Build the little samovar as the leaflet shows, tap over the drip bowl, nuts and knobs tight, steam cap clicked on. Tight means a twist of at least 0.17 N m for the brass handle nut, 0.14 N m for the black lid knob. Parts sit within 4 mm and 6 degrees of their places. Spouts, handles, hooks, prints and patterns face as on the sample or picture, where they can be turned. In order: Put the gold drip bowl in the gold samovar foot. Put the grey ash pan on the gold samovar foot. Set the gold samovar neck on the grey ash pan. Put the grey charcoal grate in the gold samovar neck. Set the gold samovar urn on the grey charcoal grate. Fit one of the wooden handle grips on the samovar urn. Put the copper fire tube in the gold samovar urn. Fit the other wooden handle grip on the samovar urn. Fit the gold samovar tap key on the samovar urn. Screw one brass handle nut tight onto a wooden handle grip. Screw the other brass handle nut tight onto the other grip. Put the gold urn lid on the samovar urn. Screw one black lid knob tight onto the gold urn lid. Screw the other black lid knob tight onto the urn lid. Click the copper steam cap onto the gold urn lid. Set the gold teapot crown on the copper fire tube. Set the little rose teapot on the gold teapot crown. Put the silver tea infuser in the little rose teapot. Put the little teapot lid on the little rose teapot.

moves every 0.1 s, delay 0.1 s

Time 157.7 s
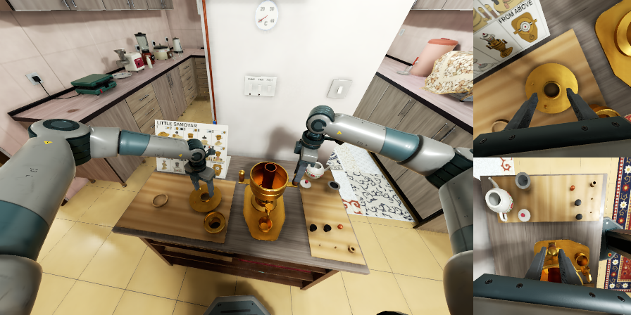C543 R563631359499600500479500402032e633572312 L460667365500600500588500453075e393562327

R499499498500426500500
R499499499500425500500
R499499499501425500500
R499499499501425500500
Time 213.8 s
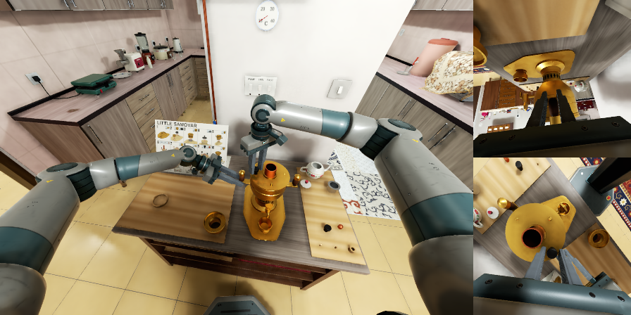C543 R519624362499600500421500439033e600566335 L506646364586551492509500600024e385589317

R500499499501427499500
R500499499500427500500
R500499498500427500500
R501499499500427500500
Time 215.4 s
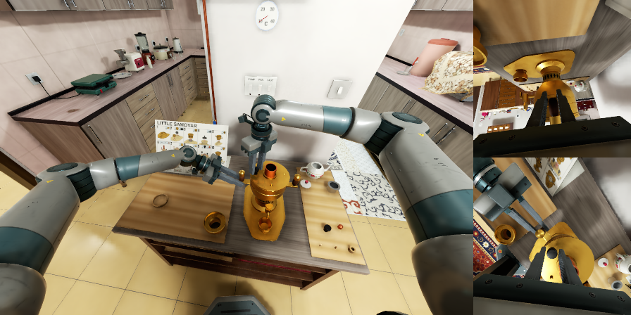C543 R519625362499600500574500567033e600561335 L506646364586551492509500600024e385589317

R500499499500488500500
R500499498500496500467
hold
hold
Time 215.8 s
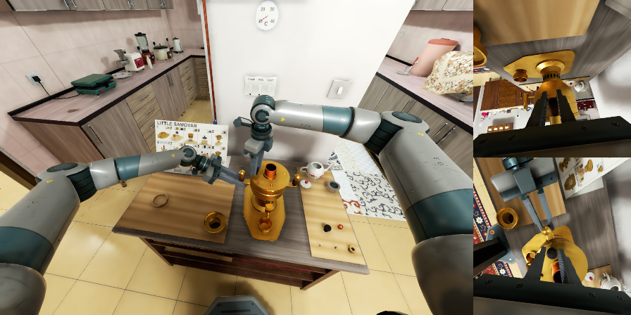C543 R519625362499600501555500583025e600561335 L506646364586551492509500600024e385589317

hold
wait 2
R501499499500523500500
R501499499500545500500
R501499499499563500500
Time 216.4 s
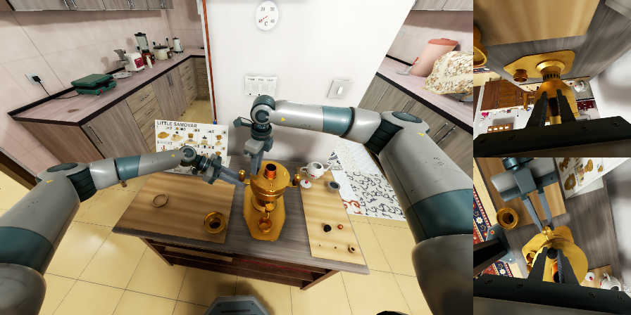C543 R519625362499600501558500581025e600561335 L506646364586551492509500600024e385589317

R500499499499570501500
R500499499499572501500
R500499498499573501500
R500499498499573501500
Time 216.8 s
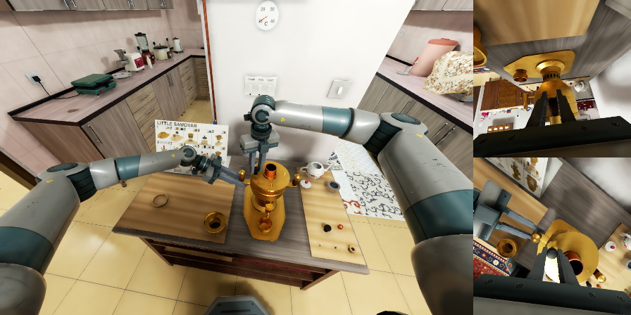C543 R519625362500600501597500523025e600562335 L506646364586551492509500600024e385589317

R500499498500573501500e500501500
R500499499500573501500
R500499499500573501500
R500499499500573501500
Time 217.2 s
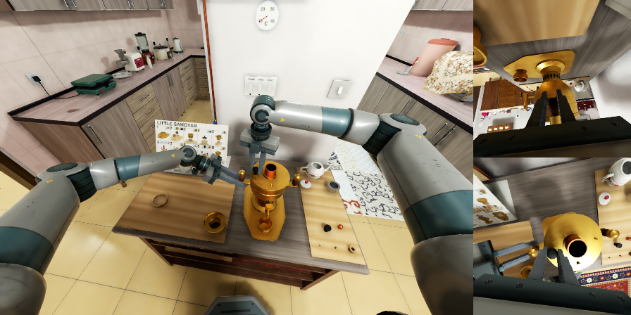C543 R519625362500600501584500446025e600562335 L506646364586551492509500600024e385589317

R500499499500573501500
R499499499500573501500
R499499499500573501500
R500499498500574501500
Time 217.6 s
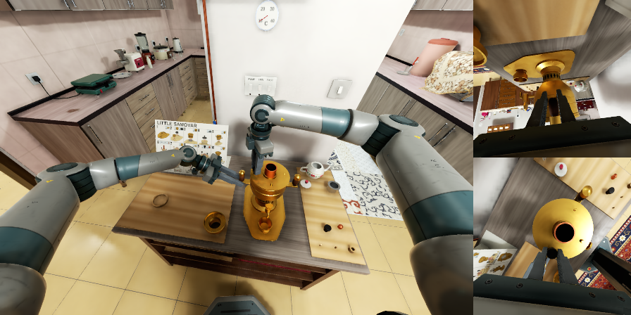C543 R519625362500600500519500402025e599563335 L506646364586551492509500600024e385589317

R500499498500574501500
R500499499500573501500
R500499499500573501500
R500499499500573501500e499502500
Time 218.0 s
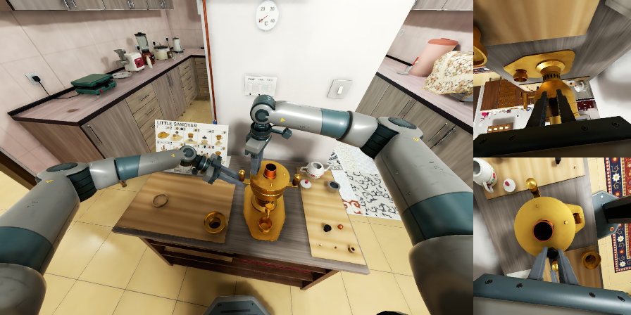C543 R519625362500600500442500418025e599565335 L506646364586551492509500600024e385589317

R500499499500573501500
R500499499500573500500
R500499499500573500500
R500500499500574500500
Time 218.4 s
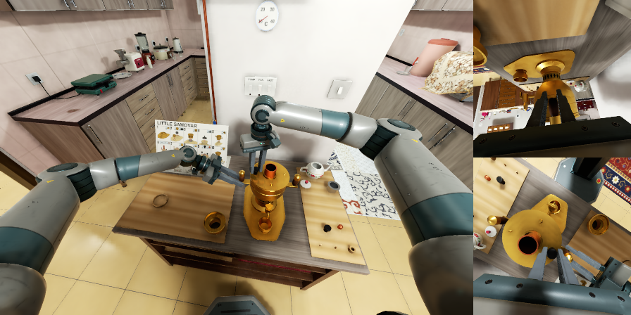C543 R519625362499600500401499485025e600566335 L506646364586551492509500600024e385589317

R500499499500574501500
R500499498500573501500
R500499498500573501500
R500499498500573501500
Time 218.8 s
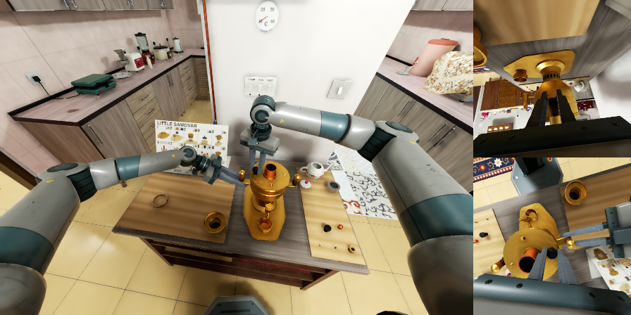C543 R519625362500600500421500561025e599568335 L506646364586551492509500600024e385589317

R501499499500570501500
R501499499500551501500
R501499499500529500510
R500499499500512500508
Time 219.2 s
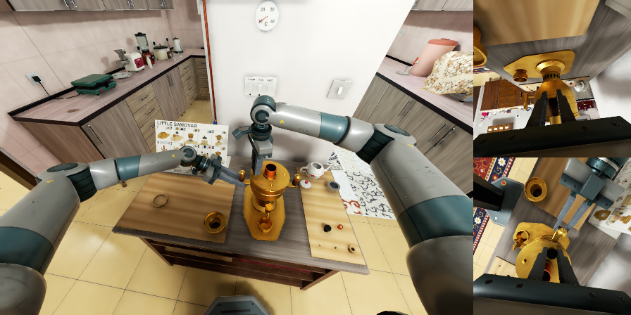C543 R519625362499600500484499599025e599570335 L506646364586551492509500600024e385589317

R500499499500500500500
R500499499500479500500
R500499499500456500500e500494501
R500499499501439500500
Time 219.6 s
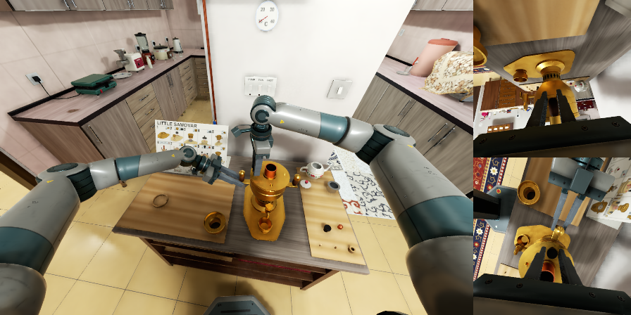C543 R519625362500600500488500599033e599570335 L506646364586551492509500600024e385589317

R500499499501431500500
R500499499501428500500
R500499499500427500500
R500499499500427500500
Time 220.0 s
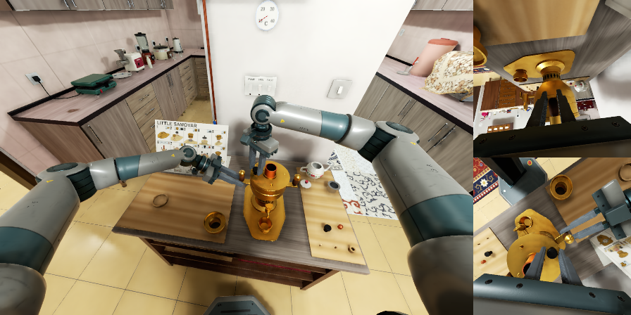C543 R519625362499600501427499568033e599568335 L506646364586551492509500600024e385589317

R500499498500427500500
R500499498501427500500
R500499499501427500500
R500499499501427500500
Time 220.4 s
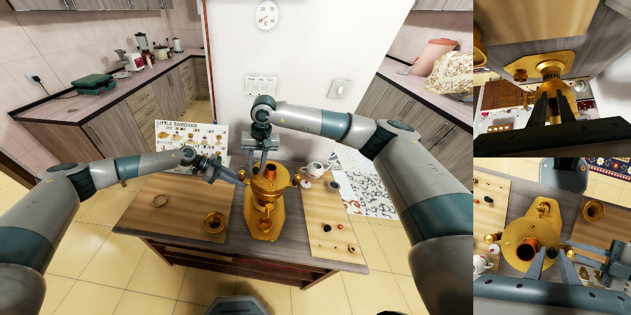C543 R519625362499600500400499495033e599567335 L506646364586551492509500600024e385589317

R500499499501427500500
R500499499501427500500e499493501
R500499499501427500500
R500499499501427500500
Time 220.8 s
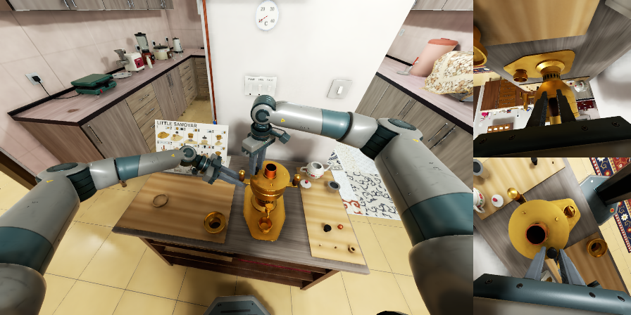C543 R519625362499600500434500424033e600565335 L506646364586551492509500600024e385589317

R500499499500426499500
R500500498500426499500
R500499499500427499500
R500499499500427500500
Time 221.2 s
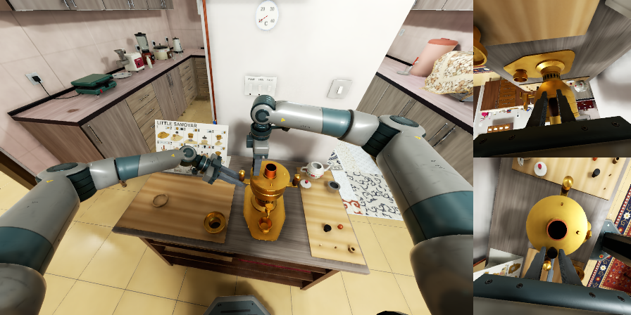C543 R519625362500600500510500400033e600564335 L506646364586551492509500600024e385589317

R500499499501427500500
R500499499501427500500
R500499498501427500500
R500499499500427500500
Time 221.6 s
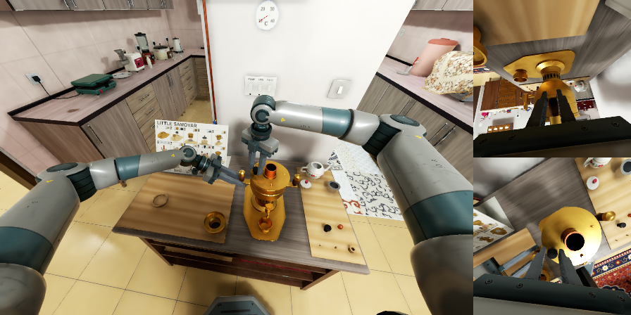C543 R519625362499600501578501438033e600563335 L506646364586551492509500600024e385589317

R500499499500427499500
R501499499501427499500
R500499499501427500500
R500499499501427500500e501494500
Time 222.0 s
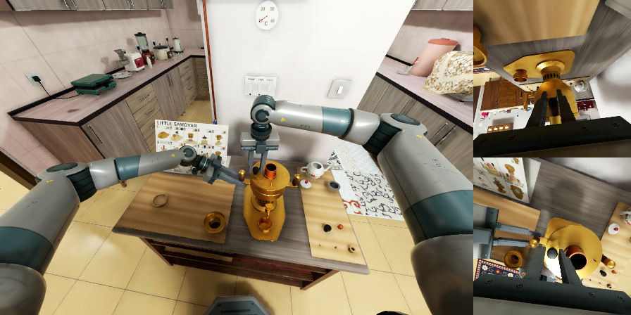C543 R519625362499600500599501513033e600562335 L506646364586551492509500600024e385589317

R500499499500430500500
R501499499500449499500
R500499499500471500500
hold
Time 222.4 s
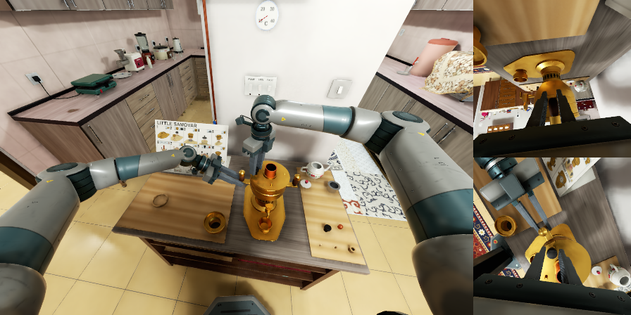C543 R519625362499600500563500577033e600561335 L506646364586551492509500600024e385589317

R500499498501496500467
hold
hold
hold
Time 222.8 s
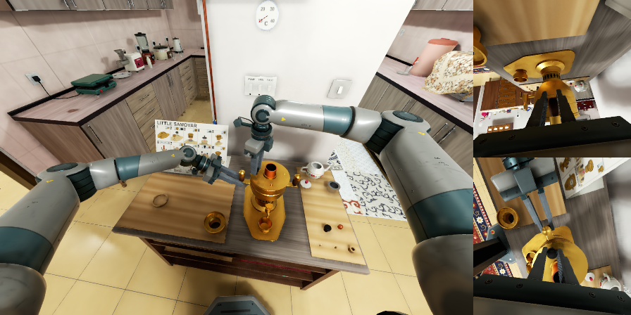C543 R519625362499600501555500584025e600560335 L506646364586551492509500600024e385589317

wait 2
R500499499500523500500
R500499499500545500500
R500499499499563500500
R500499499499570500500
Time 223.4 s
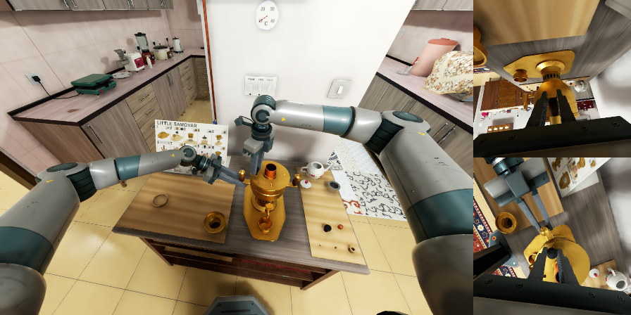C543 R519625362499600501569500572025e600561335 L506646364586551492509500600024e385589317

R500499499499572500500
R500499499500573500500
R500499499500573501500
R500499498500573501500
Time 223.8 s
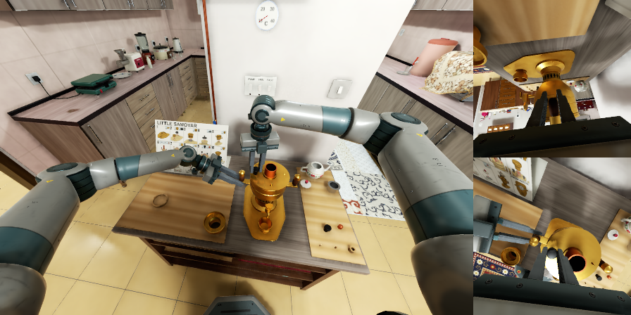C543 R519625362500600500600500503025e600562335 L506646364586551492509500600024e385589317

R500499498500573501500
R500499498499573501500
R500499499500573501500
R500499499500573501500e500501500
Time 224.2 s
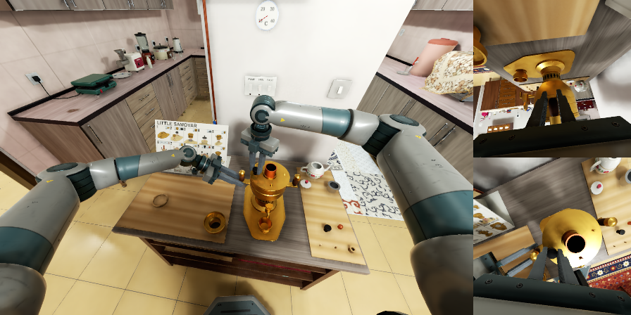C543 R519625362500600501571500430025e600563335 L506646364586551492509500600024e385589317

R500499499500573501500
R500499499500573501500
R500499499500574501500
R500499499500574501500
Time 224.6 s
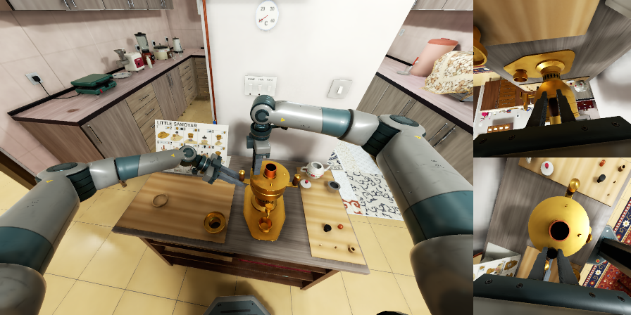C543 R519625362500600500499500400025e600563335 L506646364586551492509500600024e385589317

R500499498500573501500
R500499498500573501500
R500499499499573501500
R500499499499573501500
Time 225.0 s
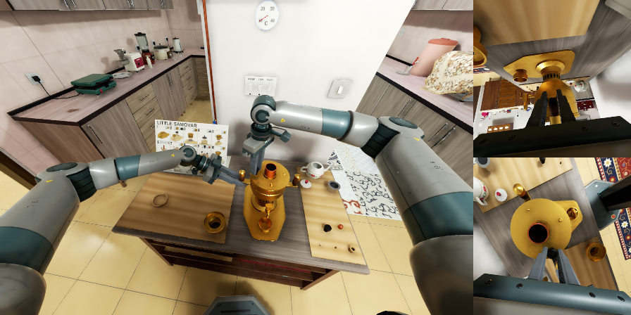C543 R519625362500600501427500431025e600565335 L506646364586551492509500600024e385589317

R500499499499573501500
R500500499499573501500
R500500499499574501500
R500500499500574501500
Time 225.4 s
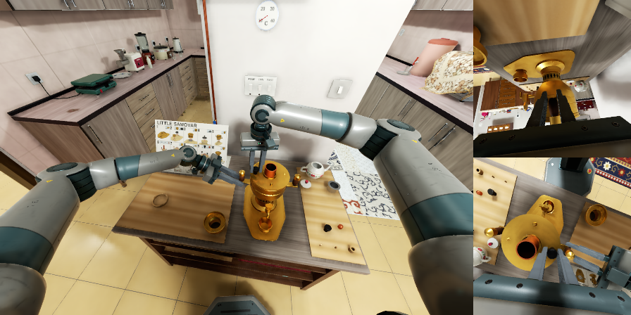C543 R519625362500600501400500505025e599567335 L506646364586551492509500600024e385589317

R500500498500574501500e501504499
R500499498500573501500
R501499499500573501500
R501499499500569501500
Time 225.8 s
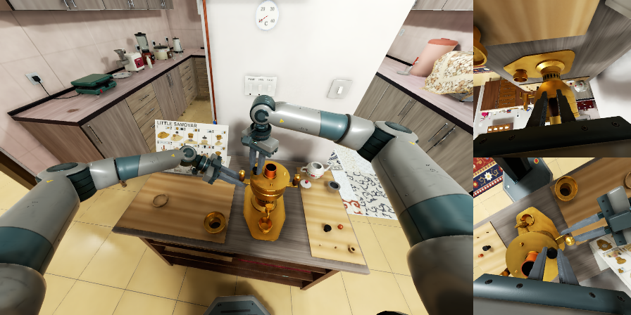C543 R519625362500600500435500576025e599568335 L506646364586551492509500600024e385589317

R501499499500551500500
R500499499500529500510
R500499499500512500509
hold
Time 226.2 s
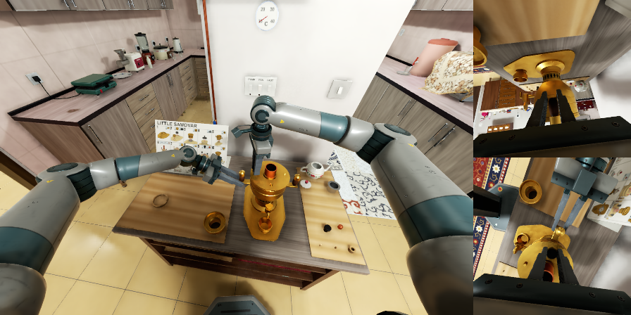C543 R519625362500600500491500600033e599570335 L506646364586551492509500600024e385589317

hold
R500499499501497500500
R500499498501478500500
R500499498501456500500
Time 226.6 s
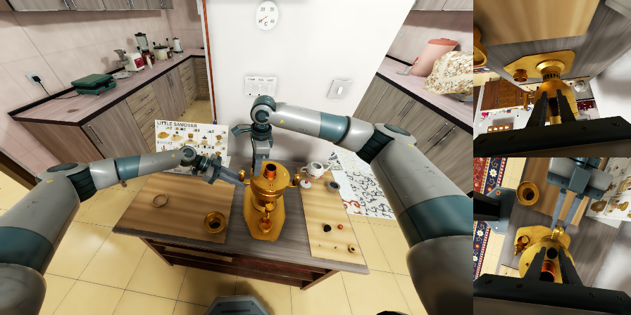C543 R519625362499600500493500600034e599570335 L506646364586551492509500600024e385589317

R500499499500439500500
R500499499500431500500
R500499499501428500500
R500499499501427500500
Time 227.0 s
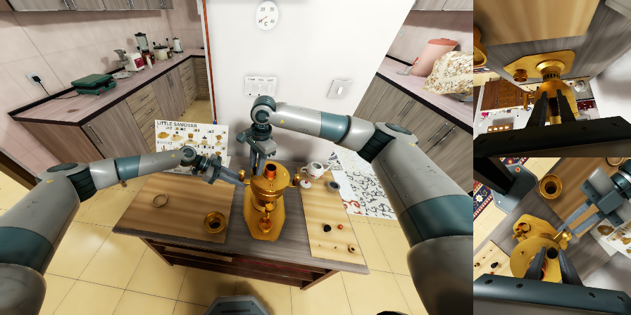C543 R519625362499600500442499582034e599569335 L506646364586551492509500600024e385589317

R500499499501427500500
R500499499501427499500
R500499499501427499500
R500499498501426500500
